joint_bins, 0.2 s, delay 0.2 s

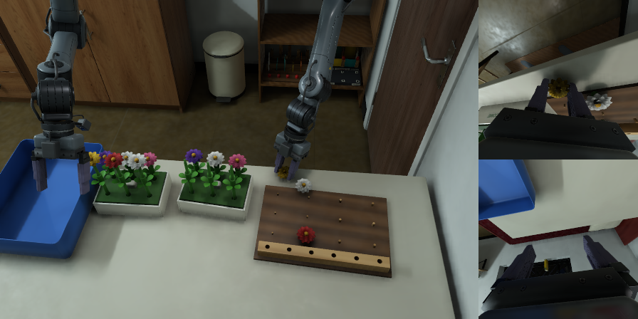R joints -13 19 -13 121 -8 -71 29, 450 -219 1042, 57 0 -82, 0 100 0, 94. L joints -43 28 -10 97 -15 -27 6, 156 285 784, 29 -18 -94, 54 84 0, 38. Torso joints 639. Base. Camera 964 294 1787, -64 -12 -76, -12 99 -5

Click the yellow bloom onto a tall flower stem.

128 128 129 128 127 128 128 255 114 131 133 152 129 117 134 96 128 128 128 128
